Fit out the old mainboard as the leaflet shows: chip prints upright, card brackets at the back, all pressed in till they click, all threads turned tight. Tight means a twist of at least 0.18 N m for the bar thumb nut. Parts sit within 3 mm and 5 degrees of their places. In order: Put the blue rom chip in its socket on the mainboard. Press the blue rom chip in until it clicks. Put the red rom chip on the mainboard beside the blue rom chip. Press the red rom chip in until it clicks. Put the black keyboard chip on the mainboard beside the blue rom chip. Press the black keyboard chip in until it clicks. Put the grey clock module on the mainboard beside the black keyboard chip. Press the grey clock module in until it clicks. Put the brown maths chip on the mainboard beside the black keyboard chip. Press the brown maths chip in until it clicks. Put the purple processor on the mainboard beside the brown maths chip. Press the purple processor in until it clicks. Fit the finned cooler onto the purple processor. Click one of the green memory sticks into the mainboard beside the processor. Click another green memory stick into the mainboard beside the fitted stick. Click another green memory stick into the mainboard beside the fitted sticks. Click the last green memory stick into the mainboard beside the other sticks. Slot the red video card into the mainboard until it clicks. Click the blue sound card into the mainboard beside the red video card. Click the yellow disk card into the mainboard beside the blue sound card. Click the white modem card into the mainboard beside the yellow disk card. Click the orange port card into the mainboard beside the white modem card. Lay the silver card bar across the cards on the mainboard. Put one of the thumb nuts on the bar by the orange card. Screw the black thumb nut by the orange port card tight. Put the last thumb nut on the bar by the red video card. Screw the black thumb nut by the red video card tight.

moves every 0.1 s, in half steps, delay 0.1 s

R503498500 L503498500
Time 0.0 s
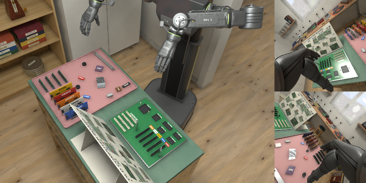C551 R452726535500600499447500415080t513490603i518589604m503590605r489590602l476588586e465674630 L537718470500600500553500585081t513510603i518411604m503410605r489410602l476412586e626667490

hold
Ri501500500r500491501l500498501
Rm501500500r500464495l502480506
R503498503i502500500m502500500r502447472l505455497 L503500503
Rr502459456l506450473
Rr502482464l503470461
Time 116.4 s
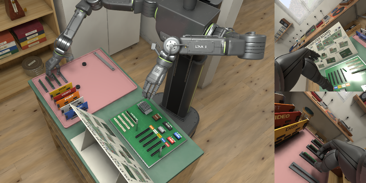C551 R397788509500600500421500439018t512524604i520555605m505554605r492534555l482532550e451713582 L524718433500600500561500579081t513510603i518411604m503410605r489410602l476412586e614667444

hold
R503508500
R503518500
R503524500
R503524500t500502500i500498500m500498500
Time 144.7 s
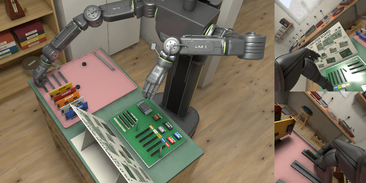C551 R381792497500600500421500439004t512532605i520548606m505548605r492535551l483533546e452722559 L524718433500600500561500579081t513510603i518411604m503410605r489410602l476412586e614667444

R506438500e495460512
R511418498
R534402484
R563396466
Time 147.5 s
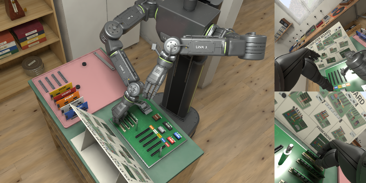C551 R491787435497600499421497439003t512532605i520548606m505548605r492535550l482534546e478712511 L524718433500600500561500579081t513510603i518411604m503410605r489410602l476412586e614667444

hold
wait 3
R495500504
hold
hold
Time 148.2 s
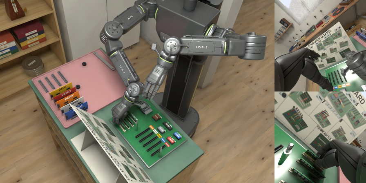C551 R491788435497600499421497439003t512532605i520548606m505548605r492535550l482534546e478712511 L524718433500600500561500579081t513510603i518411604m503410605r489410602l476412586e614667444

hold
hold
R501502504497502500500
R501504504
R502508506
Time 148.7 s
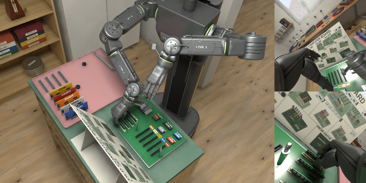C551 R491788435497600498421497439003t512532605i520548606m505548605r492535550l482534546e477712511 L524718433500600500561500579081t513510603i518411604m503410605r489410602l476412586e614667444

R501510504
R501510504499500498500
R500508503
hold
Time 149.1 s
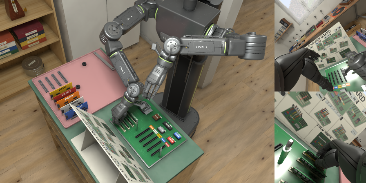C551 R491790435498600498421497439003t512532605i520548606m505548605r492535550l482534546e477714511 L524718433500600500561500579081t513510603i518411604m503410605r489410602l476412586e614667444

hold
R500500503
hold
hold
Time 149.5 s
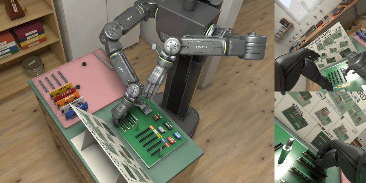C551 R491790435498600497421497439003t512532605i520548606m505548605r492535550l482534546e477714511 L524718433500600500561500579081t513510603i518411604m503410605r489410602l476412586e614667444

Rt501516494i499491497m500493497
Rt503530484i497484492m499486492
R500502503t507541471i495477488m499479487r500501499l500500499
R500504503i495478488r500501498l500500498
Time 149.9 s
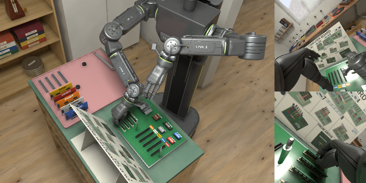C551 R491790435498600497421497439001t511533604i520547605m502547605r492535550l482534546e477714511 L524718433500600500561500579081t513510603i518411604m503410605r489410602l476412586e614667444

R500508503i495478488
R500510503r500501498l500501499
R500516503l500501499
R500520503
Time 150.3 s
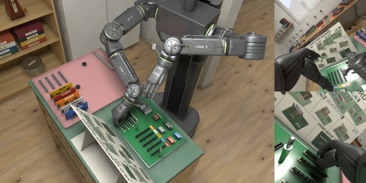C551 R491791435498600497420497440000t512534604i520547605m505547605r492536548l482534544e478715511 L524718433500600500561500579081t513510603i518411604m503410605r489410602l476412586e614667444

R500522503
hold
Rt508540470
hold
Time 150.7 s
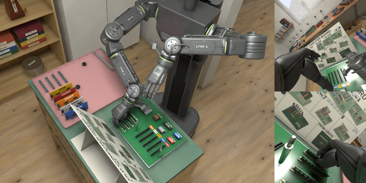C551 R491791435498600497420496440000t512534604i520547605m505547604r492536547l482535543e478715511 L525718433500600500561500579081t513510603i518411604m503410605r489410602l476412586e614667444

hold
R500508503 L521498484
R500498503t505533481i496483492m499484492 L548498466
R500496503t501512496i499494498m500494498 L574496448
R500496503t500499500i500501500m499500500 L592494438
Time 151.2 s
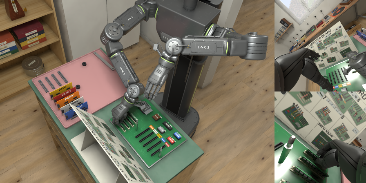C551 R491791435498600497420497439001t512533604i520547605m506547605r492536547l482535543e477715511 L528718430500600500561500579081t513510603i518411604m503410605r489410602l476412586e620669443

R500486503m499501500 L601494436e599540498
R500474506t500502499i500499500m500499499e498480501 L605494435e596542503
R486456512500498500500t500502499i500500499m500500499 L605494435
R469444522500492503500t500499499i500503499m499503499 L603494436
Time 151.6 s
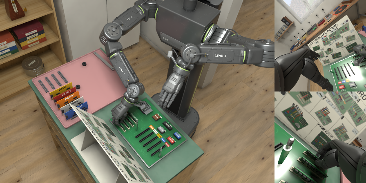C551 R491789435498600497420497439004t512531604i521548606m505548605r492536547l482535543e477712512 L543717419499600500561500579081t513510603i518411604m503410605r489410602l476412586e636676443

R436446540504476507500t500495500i500505500m500504500r500499501l500500501 L602494434
R406454556509456513500m500503501r500500503l500499503e433450578 L602494434
R386464568512436519500m501501501r500498505e423454600 L601494433
R379472574511422525500r500499503l501498503e426454610 L602494434
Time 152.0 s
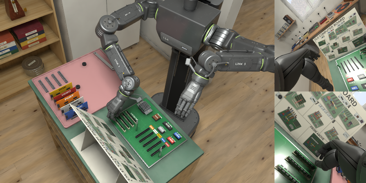C551 R481781440494600499430495429011t512528604i521552605m505551605r492536549l482534545e467705522 L559717409499600500561500579081t513510603i518411604m503410605r489410602l476412586e649685445

R385478575508414527500i499500500l501499503e428474621 L593496439
R390480572507412529500m500501500r500500502l501499502e435492626 L583496449
R395482571502412530500e442510631 L556498467
R395482568498412531500l500500501e452516633 L530498482
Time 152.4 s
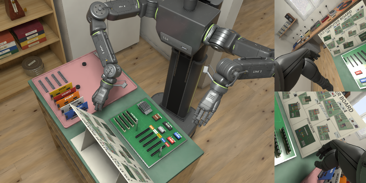C551 R462778451480598498469491405012t512527604i520552605m505552605r492534553l483533548e456702542 L574716399499600500561500579081t513510603i518411604m503410605r489410602l476412586e656692447

R393484570494410529500r500500502l500500501e467502617
R398488568491412526500l500500501e486466581
R413486558490428522500l500500501e497456554
R432484538487448519500e496484541
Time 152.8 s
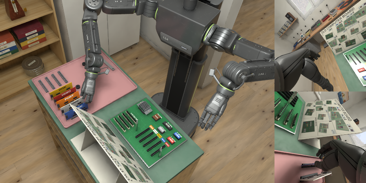C551 R446776461470594484519489402013t512527604i520552605m505553605r492534555l482532549e452700557 L576716398500600500561500579081t513510603i518411604m503410605r489410602l476412586e656692447

R444484528488464513500r500499501e488544556
R452488524489470512500e485582561
R456492528492472509500e487592564
R457492533494470508500e497582554
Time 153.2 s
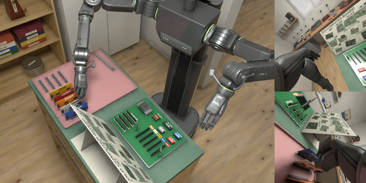C551 R437774465468590472540486409013t512527604i520552605m505553605r492533556l482532550e450707566 L576716397500600500561500579081t513510603i518411604m503410605r489410602l476412586e656692447

R441494541492464509500
R416494555489452512500
R408506559486454512500
R420522551488466508500
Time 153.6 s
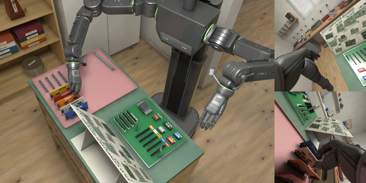C551 R427773471470588463557485419013t512527604i520552605m505553605r492533556l482532550e450719573 L576716397500600500561500579081t513510603i518411604m503410605r489410602l476412586e656692447

R450528534491480505500
R475522517
R491510508
R498502504498500501500
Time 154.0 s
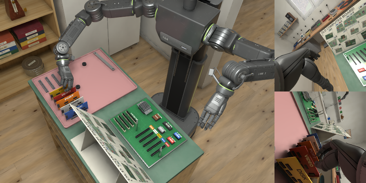C551 R419777476473585455567483428013t512527604i520552605m505553605r492533556l482532550e451724572 L576716398500600500561500579081t513510603i518411604m503410605r489410602l476412586e656692447

hold
hold
hold
hold
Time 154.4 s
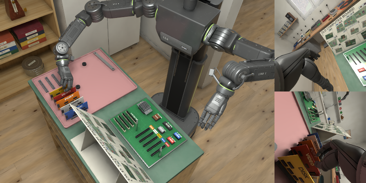C551 R418777476473585455567483428013t512527604i520552605m505553605r492533556l482532550e451725572 L576716398500600500561500579081t513510603i518411604m503410605r489410602l476412586e656692447

L503498503
R503498500
hold
R503498500
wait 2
R502504499
R502510496500498500500
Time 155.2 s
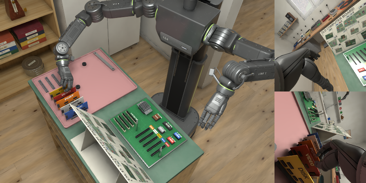C551 R419777476473585455567483428013t512527604i520552605m505553605r492533556l482532550e451725572 L576716398500600500561500579081t513510603i518411604m503410605r489410602l476412586e656692448

R500520497
R502528499t500501500i500498500m500498500
R501530502t500503500i500496500m500495500
R503528503i500496500
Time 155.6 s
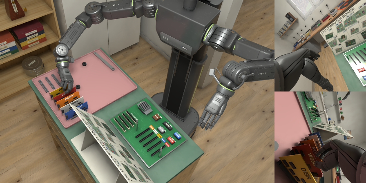C551 R419781475473585455567483428010t512528604i520550605m505550605r492533556l482532550e452727570 L576716398500600500561500579081t513510603i518411604m503410605r489410602l476412586e656692448

Rt500503500i500495500m500495500
R501510502t500503500i500495500m500495500
R501502502i500495500m500495500
Rt500503501i500496500m500496500
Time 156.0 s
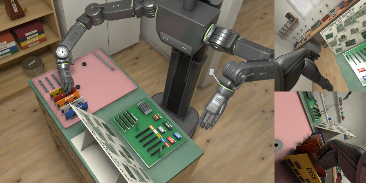C551 R419783475473585455567483428001t512531604i520545606m505544605r492533556l482532550e452728570 L576716398500600500561500579081t513510603i518411604m503410605r489410602l476412586e656692448

Rt501500500i500499500m500499500
Rt502517493i498492496m499493495r500501498l500500499
Rt505532481i496484491m498485490r500500497l500500498
Rt507540471i494479487m498480485l501500498
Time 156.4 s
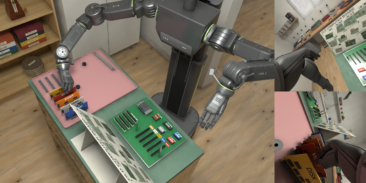C551 R419783475473585455567483428000t513534604i519543605m505543605r492534554l482533549e452728570 L576716398500600500561500579081t513510603i518411604m503410605r489410602l476412586e656692448

Rt507538473r500500498l501500498
R501490502i494478487m497479485r500500498l501500498
R501482502r500500498l500500498
R501470502r499500498l500500498
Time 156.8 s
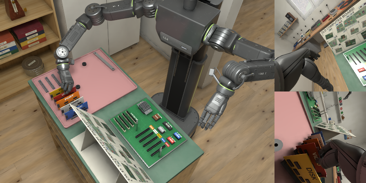C551 R419782475473585455567483428000t513535603i520543605m505543605r492534552l483533546e452728570 L576716398500600500561500579081t513510603i518411604m503410605r489410602l476412586e656692448

R501458502e495476504
R501438502r500500498l500501498e495464510
R506416500
R517390495
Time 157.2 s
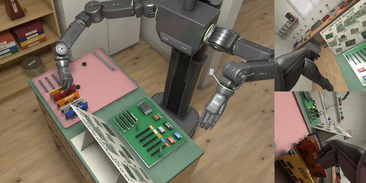C551 R419774475473585455567483428000t513535603i520543605m505543605r492533549l482533544e451723572 L576716398500600500561500579081t513510603i518411604m503410605r489410602l476412586e656692448

R536374487r500501498l500501499
R574392469 L503498503
R611422453e497454503
R640458441e496460490
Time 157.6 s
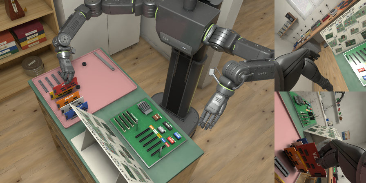C551 R427758471473585455567483428000t513535603i520543605m505543605r492534548l482534543e450716574 L576716398500600500561500579081t513510603i518411604m503410605r489410602l476412586e656692448

R654480436t506537473r499501499l500501499
R660492434
R663496434
R662496433e505450424
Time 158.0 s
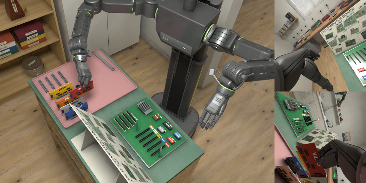C551 R451756461472585455567484428000t513535603i520543605m506543605r491535547l482535542e450710569 L576716398500600500561500580081t513510603i518411604m503410605r489410602l476412586e656692448

R661496428e512442407
R658496425e518450393
R655498422
R654498418500500500500
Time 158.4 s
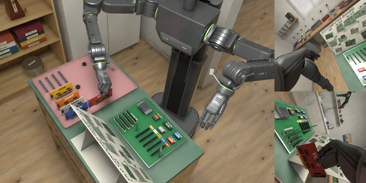C551 R478756448472585455568484428000t513535603i520543605m506543605r491535547l482535542e452702554 L576716398500600500561500580081t513510603i518411604m503410605r489410602l476412586e656692448

R650498413
R646496406
R642496402e564520364
R638496397e577514366
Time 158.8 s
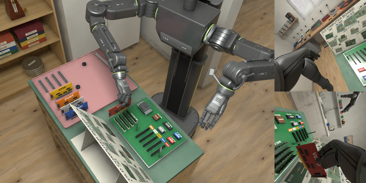C551 R498756435472585456568485428000t513535603i520543605m506543605r491535547l482535542e459705534 L576716398500600500561500580081t513510603i518411604m503410605r489410602l476412586e656692448

R636496394
R633498391
R631498388
R628504388
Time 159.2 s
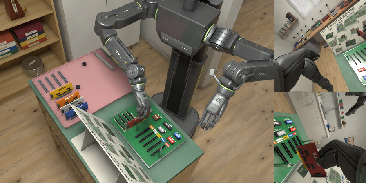C551 R519756418472585456568485428000t513535603i520543605m506543605r491535547l482535542e474706514 L576716397500600500561500580081t513510603i518411604m503410605r489410602l476412586e656692448

R622518393e633550399
R601556412e620592427
R573594438e601622451
R542612466500500500500e574620478
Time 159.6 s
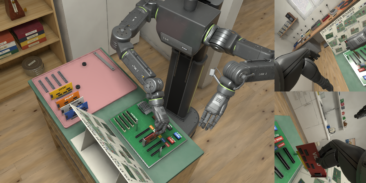C551 R537762402473585456568484428000t513535603i520543605m506543605r491535547l482535542e493717501 L577716397500600500561500580081t513510603i518411604m503410605r489410602l476412586e656692448

R518606487e551606495
R504574499
hold
R498516504
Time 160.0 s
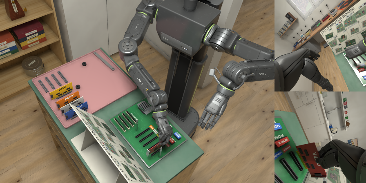C551 R539775400473586456568485428000t513535603i520543605m506543605r491535547l482535542e499730501 L576716398500600500561500579081t513510603i518411604m503410605r489410602l476412586e656692448

hold
hold
hold
L498498504
hold
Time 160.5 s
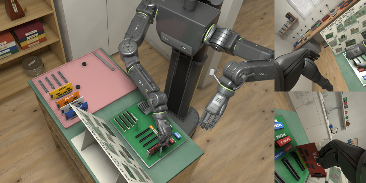C551 R539776400472585456568485428000t513535603i520543605m506543605r491535547l482535542e499730501 L576716398500600500561500580081t513510603i518411604m503410605r489410602l476412586e656692448

R497498505
hold
R497498505
hold
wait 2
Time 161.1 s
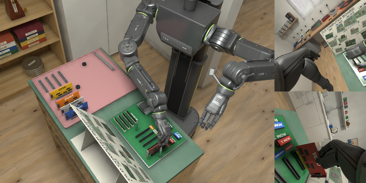C551 R539776400472585456568485428000t513535603i520543605m506543605r491535547l482535542e499731501 L576716398500600500561500579081t513510603i518411604m503410605r489410602l476412586e656692448

R497502505495498497500
R495504507489496494500
R495506507
R497508505
R498508504
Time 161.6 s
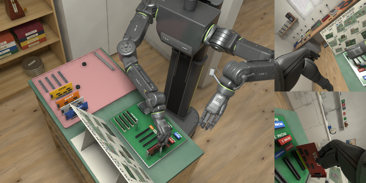C551 R538777401475584452568480430000t513535603i520543605m506543605r491535547l482535542e497733502 L576716398500600500561500579081t513510603i518411604m503410605r489410602l476412586e656692448

R500508503
R501508504
R501506504t506536474r500501500
hold
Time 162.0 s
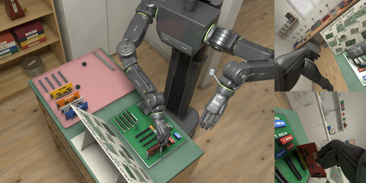C551 R538778401476584452568479430000t513535603i520543605m506543605r491535547l482535542e497734503 L576716398500600500561500579081t513510603i518411604m503410605r489410602l476412586e656692448

hold
hold
R498506501
R496512501
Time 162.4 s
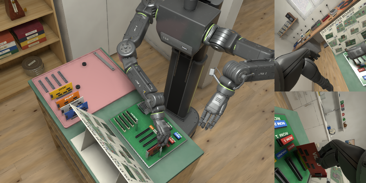C551 R538779401476584451568479430000t513535603i520543605m506543605r491536547l482535542e497734503 L576716398500600500561500579081t513510603i518411604m503410605r489410602l476412586e656692447

R496516501
R494518500
R494520500
R492522499
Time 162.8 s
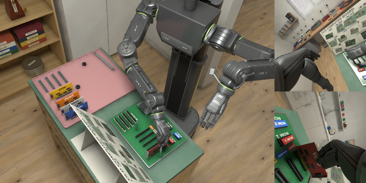C551 R539780401476584451568479430000t512535603i520543605m506543605r491536547l482535542e498734503 L577716398500600500561500580081t513510603i518411604m503410605r489410602l476412586e656692447

R492524499
R490526498
Rt507537473i494479487m497479486
hold
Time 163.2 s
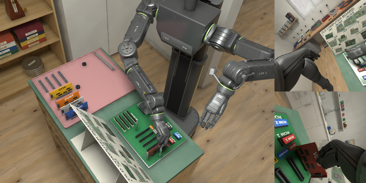C551 R538781400476584451569479430000t512536603i520543605m506543605r491536547l482535542e498735502 L576716398500600500561500579081t513510603i518411604m503410605r489410602l476412586e656692447

hold
hold
R496508501
R498498504t505529483i496483492m498484490
R500496506t502511496i499494498m499494497
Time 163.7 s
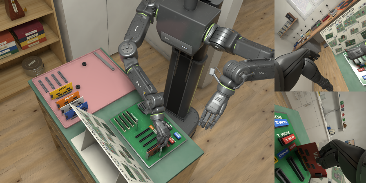C551 R538780400476584451568479430000t512536603i519543605m506543605r491536547l482535542e498735502 L576716398500600500561500579081t513510603i518411604m503410605r489410602l476412586e656692447

Rt500499500i500501500m500500499
Rm500501500
Rt500499499i500502499m500501499
Rt500499500m500502500
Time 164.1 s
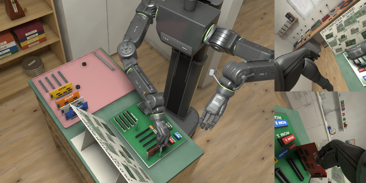C551 R538780401476584452568479430000t512533603i520545605m505546605r491536547l482535542e497735503 L576716397500600500561500579081t513510603i518411604m503410605r489410602l476412586e656692447

R498496504t500498500i500502500
R498486504m500501500
R497472505t500496500i500504500m500504500r500500501l500500501
R494452508t500496501i500504500m500505500r500499504l500499503
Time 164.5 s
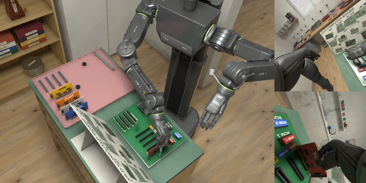C551 R538780401476584452568480430003t512531603i520547605m505548605r491536547l482535542e497734503 L576716398500600500561500579081t513510603i518411604m503410605r489410602l476412586e656692448

R485434516i500504500r500499503l501497503
R455432540t501498501r500499505l500499503
R426440565502500499500r500500503l501498503e405468549
R398462587503500497500r500500503e386476571
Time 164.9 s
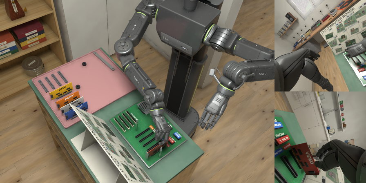C551 R535771404475584452568479430012t512527604i520552605m505552605r491535552l482533546e488730506 L576716397500600500561500579081t513510603i518411604m503410605r489410602l476412586e656692448

R384480599505500496500t500499500l501499502e384480586
R377494603506502495500r500500502
R373500601508502493500
R369504596508502493500l500500501
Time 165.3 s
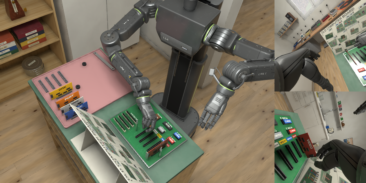C551 R517767418477585453568479429013t513526604i520552605m505552605r492535554l482532549e470727520 L576716398500600500561500579081t513510603i518411604m503410605r489410602l476412586e656692448

R364504593508500493500r500499501
R360504586508500493500l500501501
R355504580510500494500
R352504571510502494500
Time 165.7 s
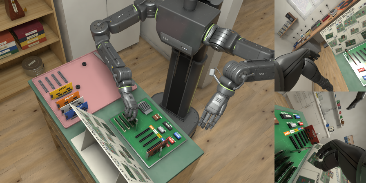C551 R496768431479587456567480428013t513526604i520552605m505552605r492534555l482532550e459724536 L576716398500600500561500579081t513510603i518411604m503410605r489410602l476412586e656692448

R350502565508502493500
R349502561508502493500
R346502558506500495500
R345502554506500495500e490516546
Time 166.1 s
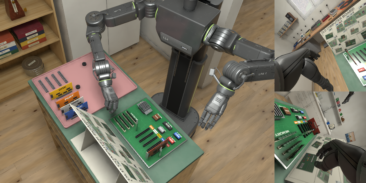C551 R473769441482590461565481427013t513526604i520552605m505552605r492534556l482533550e454724548 L576716398500600500561500579081t513510603i518411604m503410605r489410602l476412586e656692448

R345504551506500495500e495516531
R348510548e499516517
R360520546505500496500
R391536537
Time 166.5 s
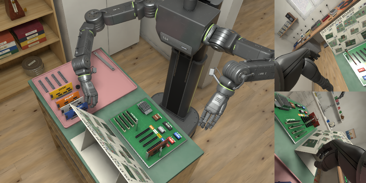C551 R449770448485592463565481426013t513526604i520552605m505552605r492534556l482533550e453726553 L576716398500600500561500579081t513510603i518411604m503410605r489410602l476412586e656692448

R427548526
R461542516
hold
hold
